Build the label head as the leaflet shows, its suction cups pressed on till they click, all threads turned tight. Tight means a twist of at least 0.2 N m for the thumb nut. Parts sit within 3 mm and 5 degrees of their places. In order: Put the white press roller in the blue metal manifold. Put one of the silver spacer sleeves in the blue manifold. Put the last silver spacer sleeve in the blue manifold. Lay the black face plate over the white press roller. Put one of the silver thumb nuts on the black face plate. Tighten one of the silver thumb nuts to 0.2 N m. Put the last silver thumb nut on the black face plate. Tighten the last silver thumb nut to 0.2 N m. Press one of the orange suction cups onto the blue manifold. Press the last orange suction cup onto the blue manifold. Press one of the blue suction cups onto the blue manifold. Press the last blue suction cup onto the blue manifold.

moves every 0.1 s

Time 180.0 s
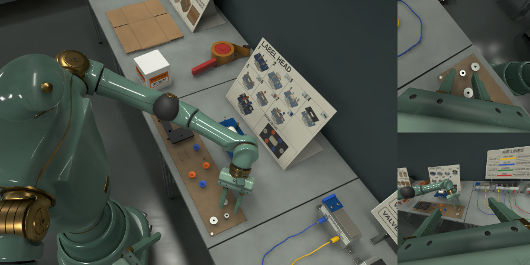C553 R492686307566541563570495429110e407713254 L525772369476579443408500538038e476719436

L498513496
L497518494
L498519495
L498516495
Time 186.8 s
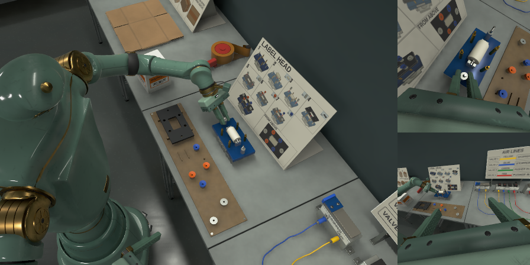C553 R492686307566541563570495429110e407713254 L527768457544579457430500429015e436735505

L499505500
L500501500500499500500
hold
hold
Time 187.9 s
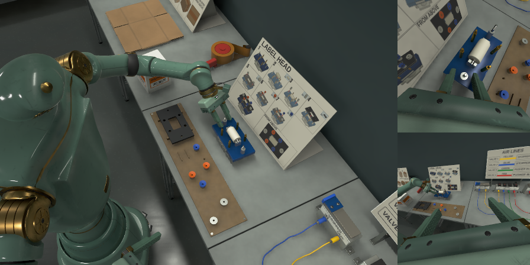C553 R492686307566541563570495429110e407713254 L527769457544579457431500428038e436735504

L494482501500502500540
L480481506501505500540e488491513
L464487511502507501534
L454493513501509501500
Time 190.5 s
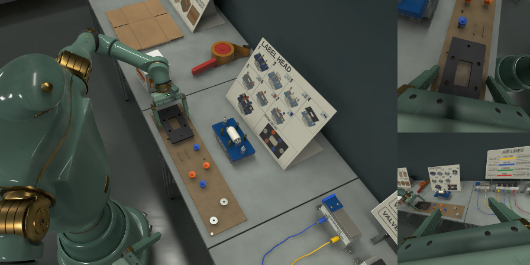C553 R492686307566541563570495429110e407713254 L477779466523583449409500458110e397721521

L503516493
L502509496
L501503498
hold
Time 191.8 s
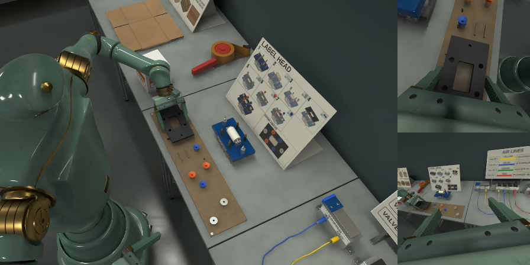C553 R492686307566541563570495429110e407713254 L478780465523583449409500458093e399723520

L514468489
L526464481e532499501
L536466475e542509494
L540471472e547517487
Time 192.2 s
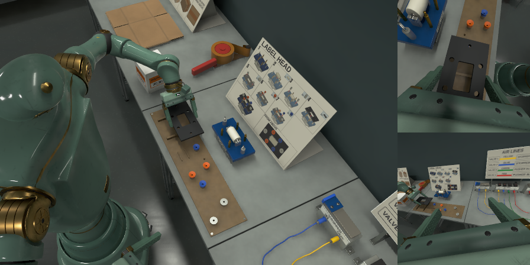C553 R492686307566541563570495429110e407713254 L489767456523583450409500458093e411722520

L543475471e551520480
L545478470
L547481469
L547485470
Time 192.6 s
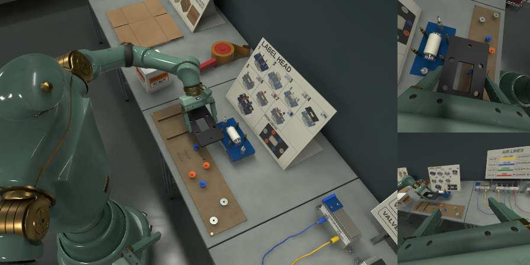C553 R492686307566541563570495429110e407713254 L508759444522583450409499458093e433729511

L547491473
L545496478
L536502487
L524507495
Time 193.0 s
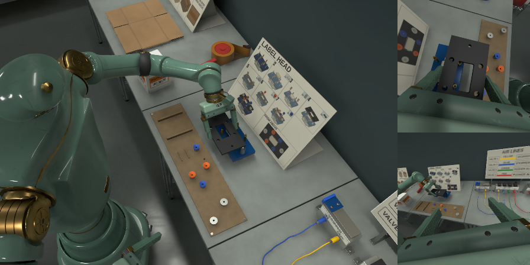C553 R492686307566541563570495429110e407713254 L525758436522584450409499459093e450729499

L511506500
hold
hold
hold
hold
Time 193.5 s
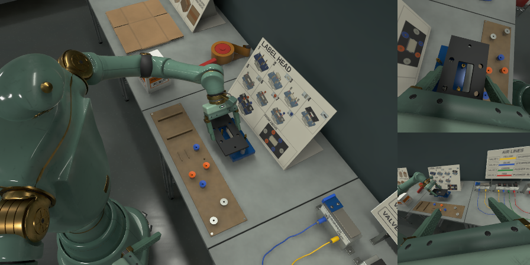C553 R492686307566541563570495429110e407713254 L526759436523583450409500458093e451730497

hold
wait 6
L507499505
L515499508
L519499510
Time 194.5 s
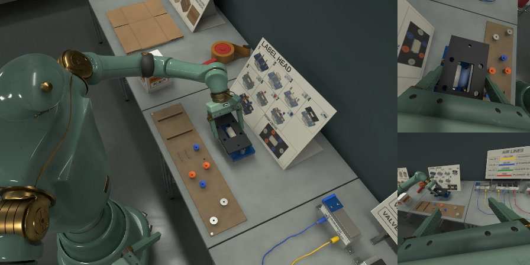C553 R492686307566541563570495429110e407713254 L530759438523583449409500459093e453729496

L517500509
L511502506
L504505503
L501507501e498507496
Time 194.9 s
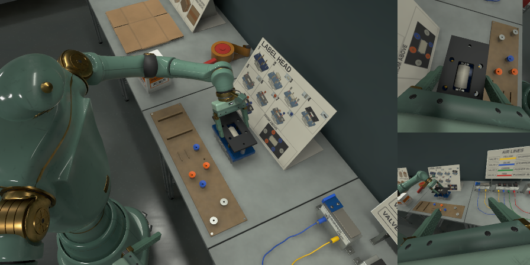C553 R492686307566541563570495429110e407713254 L534761440523583450409500458093e455728494

L500507500e498507497
hold
hold
hold
L499499500
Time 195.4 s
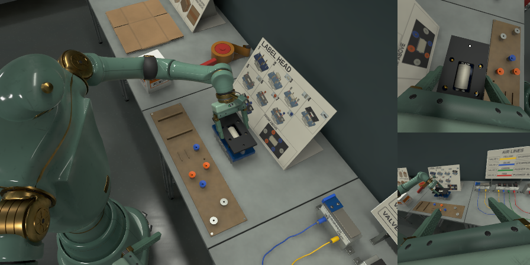C553 R492686307566541563570495429110e407713254 L534763440523583450409500458093e455730494

hold
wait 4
L500500499
L500501499
L500501500
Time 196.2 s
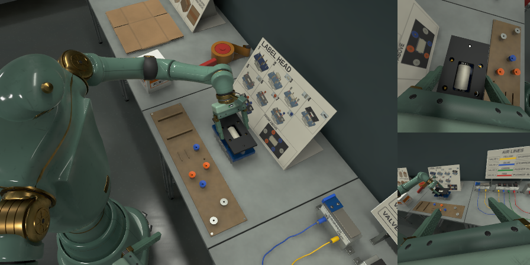C553 R492686307566541563570495429110e407713254 L535763440523583450409500458093e455730493

L499501501
L499501500
L499501500
L500501500
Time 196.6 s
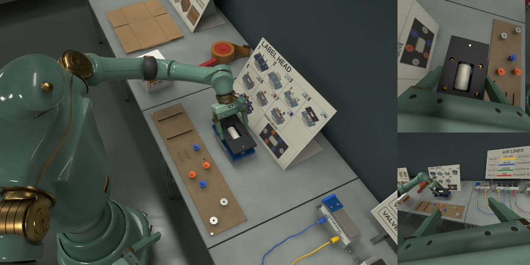C553 R492686307566541563570495429110e407713254 L534764440523583450409500458093e455730493

L500501500
L500501500
L499502500
L499502500
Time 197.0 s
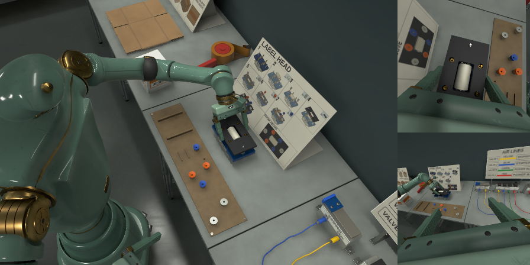C553 R492686307566541563570495429110e407713254 L534765440523583450409500458093e455730493

L499501500
hold
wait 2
L500501500
L501502499
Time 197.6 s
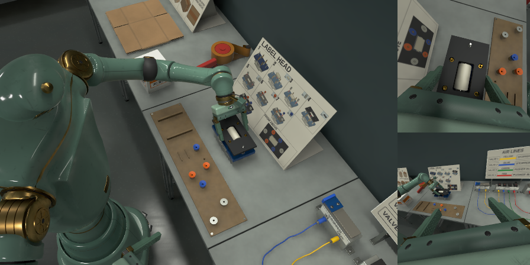C553 R492686307566541563570495429110e407713254 L535766440523583450409500458093e455731493

L501502498
L501501497
L500501498
hold
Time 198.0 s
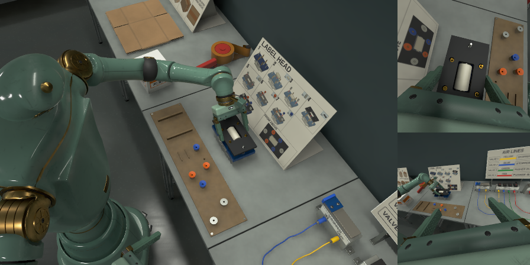C553 R492686308566541563570495429110e407713254 L535766440523583450409500458093e455731493

L499501501
L497501504
hold
hold
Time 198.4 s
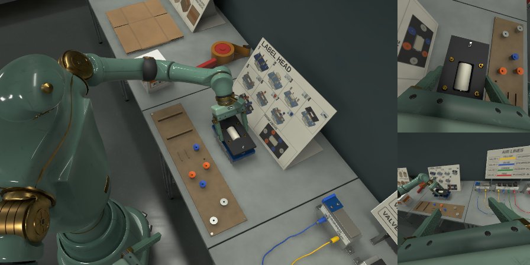C553 R492686307566541563570495429110e407713254 L534766440523583449409500458093e454731493

hold
L500499500
hold
hold
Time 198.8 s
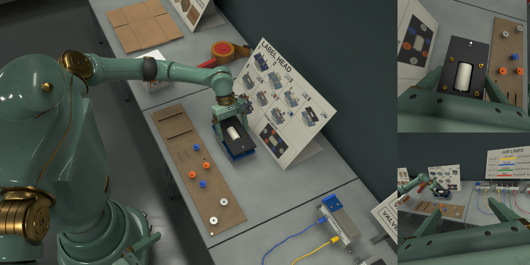C553 R492686307566541563570495429110e407713254 L534766440523583449409500458093e454731493

hold
L500499501500500500516
hold
hold
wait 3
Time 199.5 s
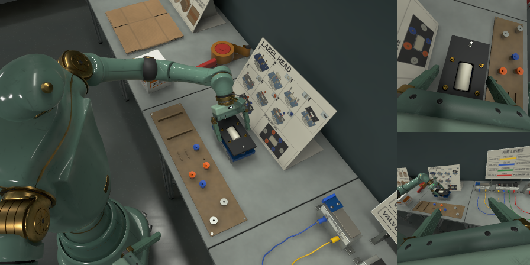C553 R492686307566541563570495429110e407713254 L534766440523583449409500458109e454731493

L499490499500498501500
L499480497501495502500
L498475490503490504500
L496476481504487506500
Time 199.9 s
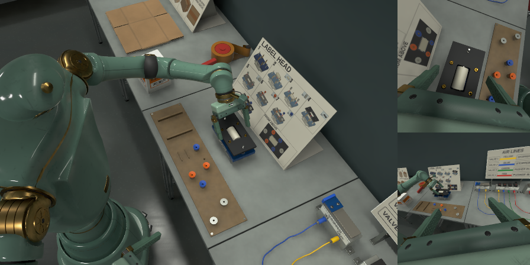C553 R492686307566541563570495429110e407713254 L534759438524585454414498449109e456728494

L496482472504485507500
L495488468504484508500
L494494466504484508500
L494497466505484507500e519488481
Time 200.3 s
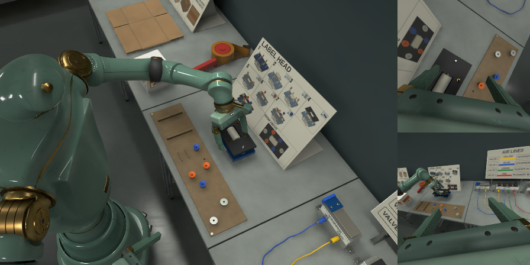C553 R492686307566541563570495429110e407713254 L532754425524591465428493431109e463726487

L494500465505484507500e520483481
L494502465504484508500e520481479
L494504465504484508500e519483476
L494505466504484507500e519483474
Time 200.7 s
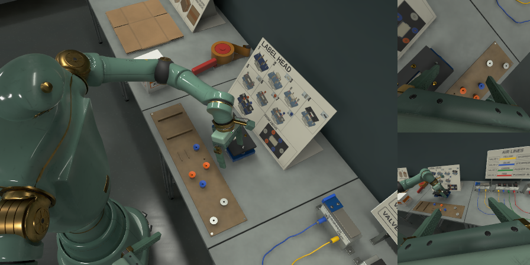C553 R492686307566541563570495429110e407713254 L529756410521595477447491415109e471718478

L493507466504484507500e517483472
L493508467504484508500e516483468
L493509467504484508500e514484465
L493512467504484507500e512486463
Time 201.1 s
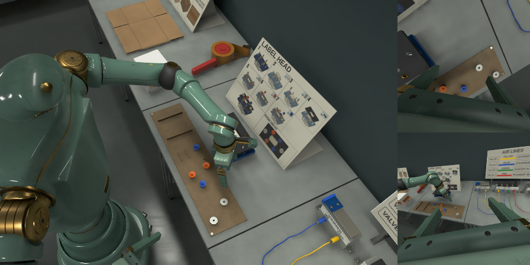C553 R492686307566541563570495429110e407713254 L527760396514598488470492405109e478712465

L493514468504484507500e509490461
L494517470504484507500
L494521473504485507500
L494524477504485507500
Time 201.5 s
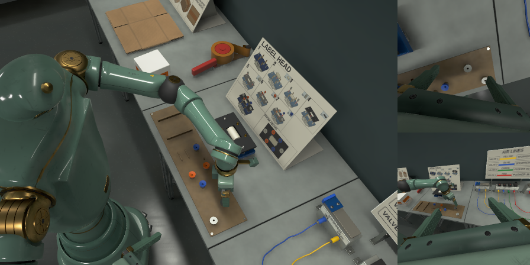C553 R492686307566541563570495429110e407713254 L524768384505600496493497400109e480710448

L495522485504488506500
L497517493503491504500e497501479
L499510498e499498491
L500503500500498500500
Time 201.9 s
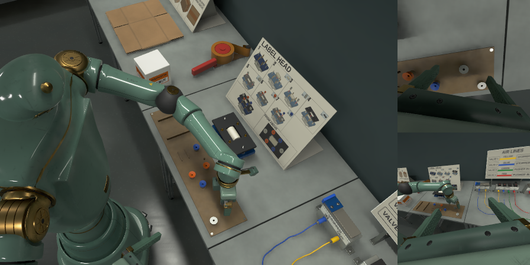C553 R492686307566541563570495429110e407713254 L523774381500600500504500400109e479711438

hold
hold
L500499500500501500460
L499499500500500500460
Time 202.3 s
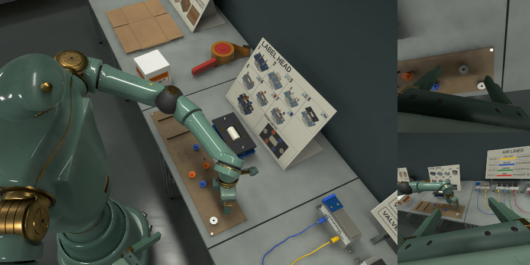C553 R492686307566541563570495429110e407713254 L523774381500600500504500400084e479711438

L499499500500500500460
L500500500500500500475
hold
hold
L499499500
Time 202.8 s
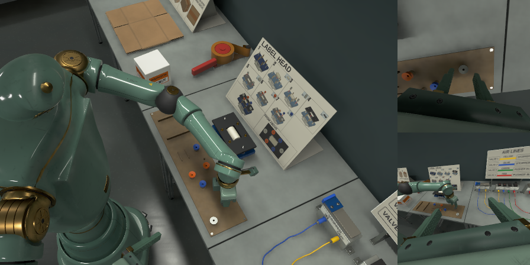C553 R492686307566541563570495429110e407713254 L523774381500600500504500400045e479711437

hold
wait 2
L499506501
L498513501
L497518500
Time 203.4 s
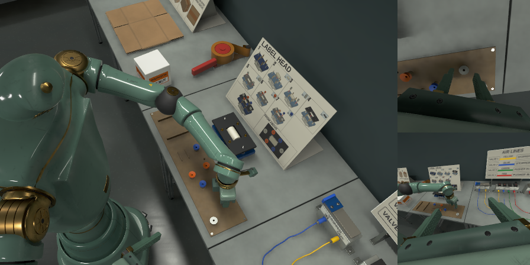C553 R492686307566541563570495429110e407713254 L523777381500600500504500400045e478712437

L498518500
L499516500
L500513501
L500507500
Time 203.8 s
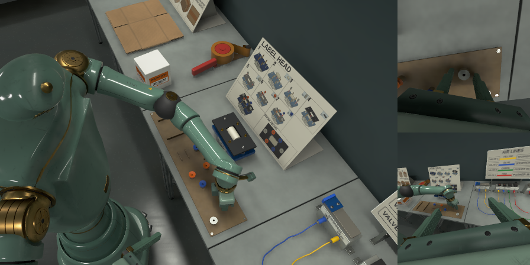C553 R492686307566541563570495429110e407713254 L522784381500600500504500400045e477716436

hold
L499500500
hold
hold
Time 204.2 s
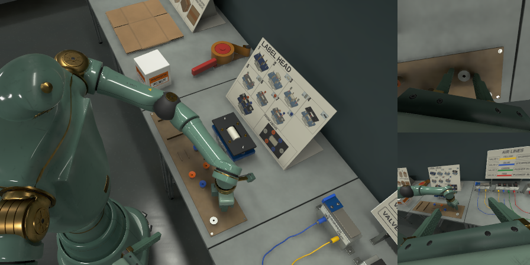C553 R492686307566541563570495429110e407713254 L522784381500600500504500400045e477716436

L500499500500500500460
L500499500500500500460
L500499500500500500460
L500500501500500500490
L500498500500500500490
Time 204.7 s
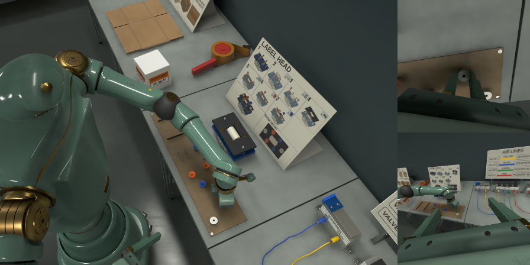C553 R492686307566541563570495429110e407713254 L522784381500600500504500400025e477716436

L500490501500499500490
L501481504500497500500
L504474514500491500500
L508471524499486500500
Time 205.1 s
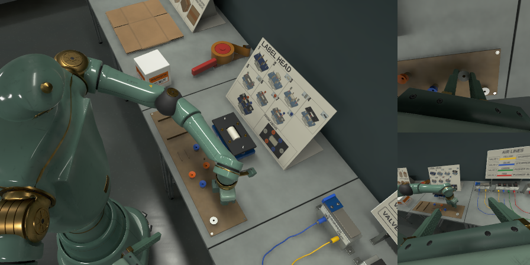C553 R492686307566541563570495429110e407713254 L523778383500600500510500401025e478713439

L511471533499483500500
L512473536500483501500
L513476537501483501500
L514477537500483500500
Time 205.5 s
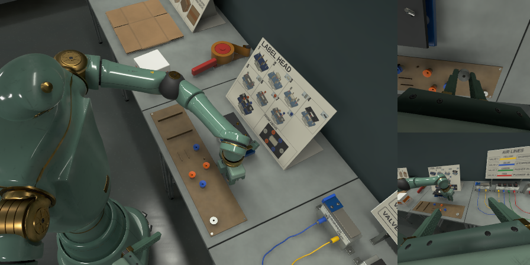C553 R492686307566541563570495429110e407713254 L528767397500600500534500406025e480707452

L514478538500482500500
L514479539500483500500
L514482539500483500500
L514485537500484500500e498495517
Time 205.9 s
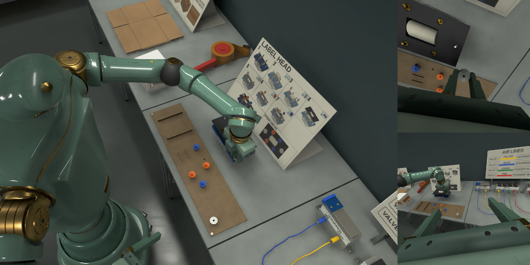C553 R492686307566541563570495429110e407713254 L535758413500600500556499417025e480703462

L512491529500487500500
L509497520501491500500
L505499510501496500500
hold
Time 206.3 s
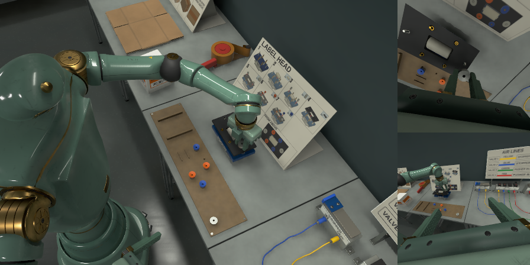C553 R492686307566541563570495429110e407713254 L539756422500600500567500426025e480702465

L499499501500500500500
L499500500
hold
hold
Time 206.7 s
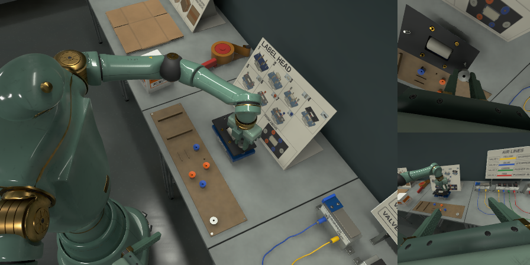C553 R492686307566541563570495429110e407713254 L539756422500600500567500426025e480702465

hold
hold
L502500502
L504501505
L505501506
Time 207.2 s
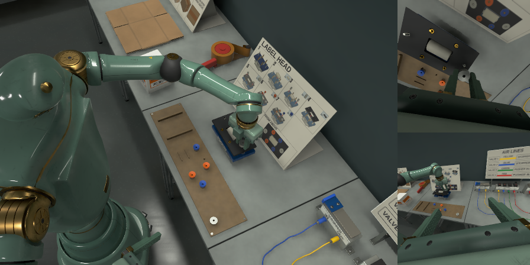C553 R492686307566541563570495429110e407713254 L540757424500600500567500426025e480702465

L505502505
L503505503
L501508502
L500509501
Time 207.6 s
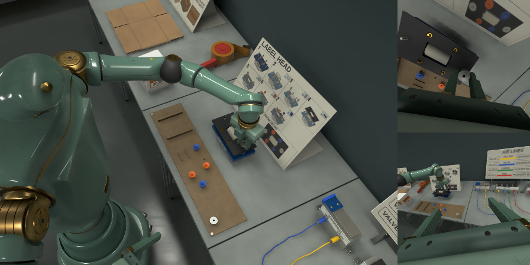C553 R492686307566541563570495429110e407713254 L541759425500600500567500426025e480703464

L500508500
L499507500
L499507500
hold
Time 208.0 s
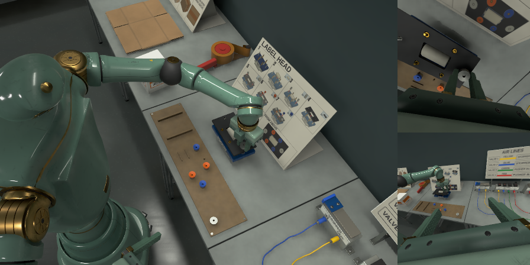C553 R492686307566541563570495429110e407713254 L541762425500600500567500426025e480704463

hold
hold
L500502500500523500500
L500502500500546500500
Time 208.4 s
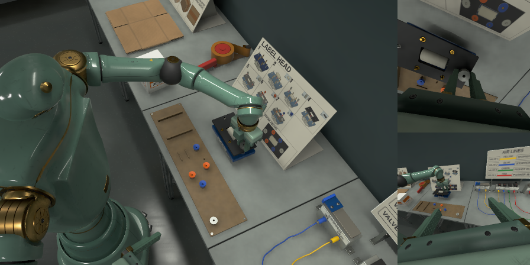C553 R491686307566541563570495429110e407713254 L541762425500600500550500413025e480704463

L500502500500557500500
L500501500500558500500
L501501500500558499500
L501501500500558499500
